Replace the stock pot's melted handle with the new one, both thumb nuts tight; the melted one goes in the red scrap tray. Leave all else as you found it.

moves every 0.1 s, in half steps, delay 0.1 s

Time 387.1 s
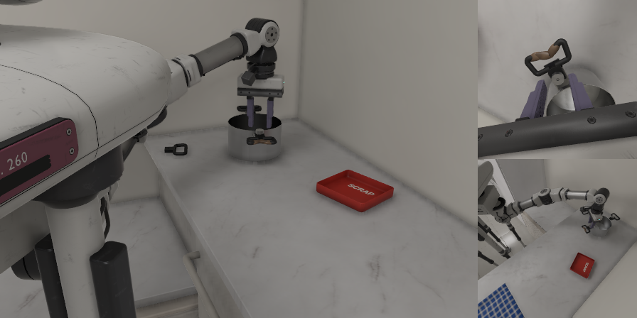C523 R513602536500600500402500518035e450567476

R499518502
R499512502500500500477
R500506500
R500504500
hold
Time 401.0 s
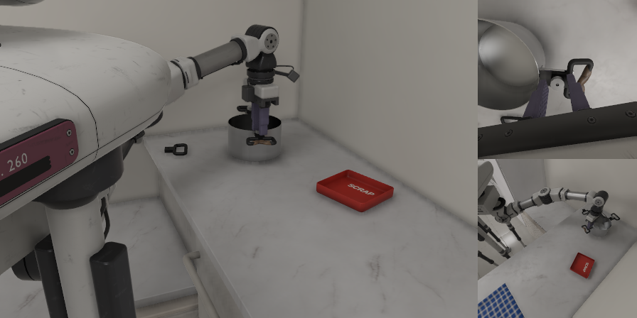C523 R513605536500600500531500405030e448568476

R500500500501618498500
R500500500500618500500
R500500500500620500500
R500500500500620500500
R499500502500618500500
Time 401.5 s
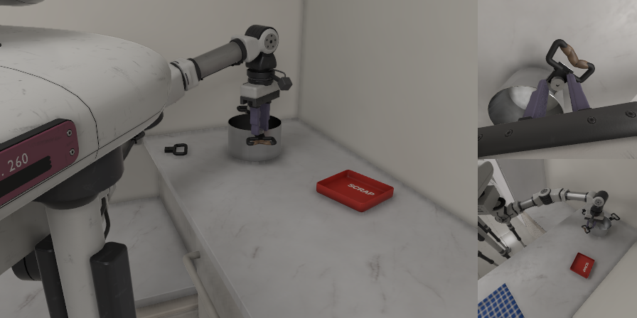C523 R513605536500600500433500426030e448569476

R500500500500618500500
R500500500500618500500
R500500500501618498500
R500500500501614498500
R500500500500602500482
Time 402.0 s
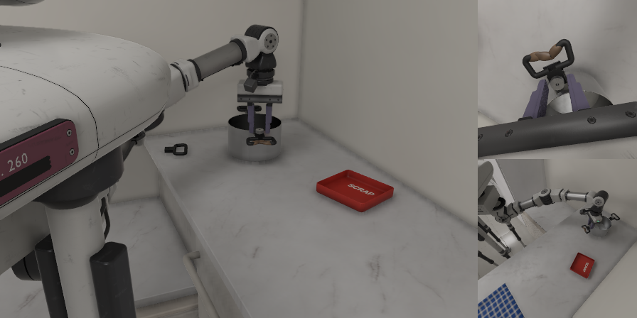C523 R513605536501600500402500520030e448569476

R500500500500566500500
R500500500500528500500
hold
hold
hold
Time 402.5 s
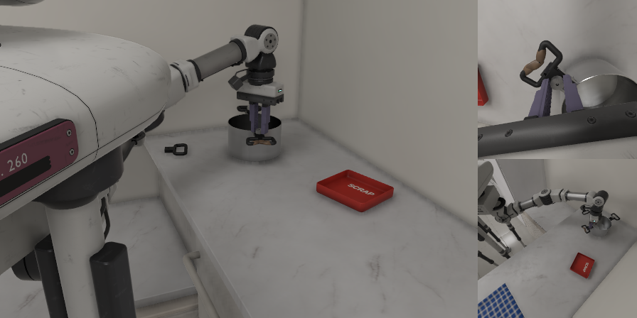C523 R513605536500600500417500556020e448570477

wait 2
R500500500500458500490
R500500500500416500500
R500500500499392502500
R500500500499386502500
R500500500499382502500
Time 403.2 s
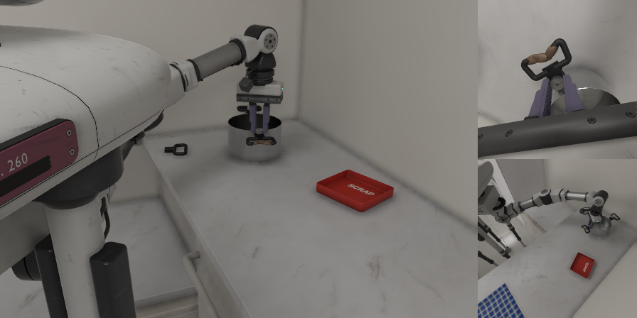C523 R512605536500600500401500512019e448569476

R500500500499382502500
R500500500499382502500
R500500500499382502500
R500500500499382502500
R500500500497380500500
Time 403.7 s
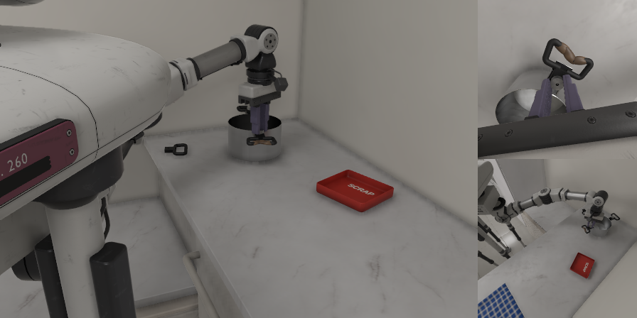C523 R513605536500600501439501421019e447568476

R500502500497380500500
R500502500497382500500
R500502500497382500500
R500502500497382500500
R499502502497382500500
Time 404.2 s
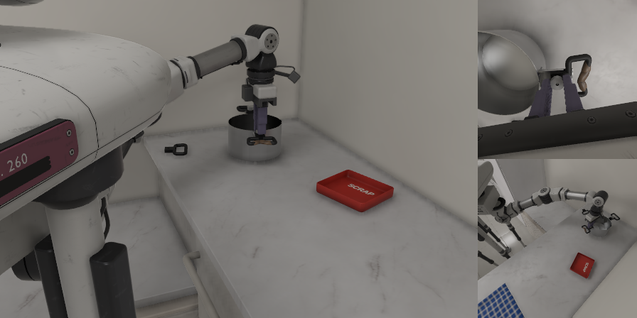C523 R513605536500600501537501407019e447567476

R499500502498382499500
R499500502498380499500
R499500502498380499500
R499500502498380499500
R499500502498382499500
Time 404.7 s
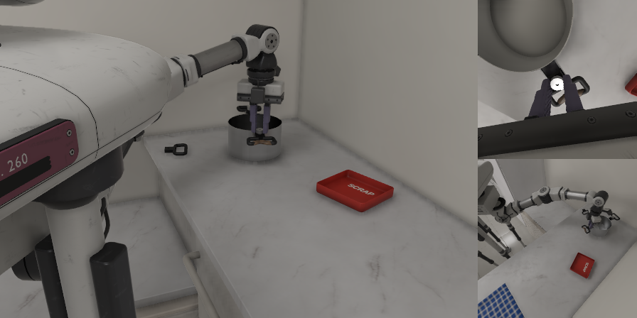C523 R513605535500600500599500486019e448566475

R499500502500382500500
R499500502500382500500
R499500502500380500500
R499500502500380500500
R499500502500382500500
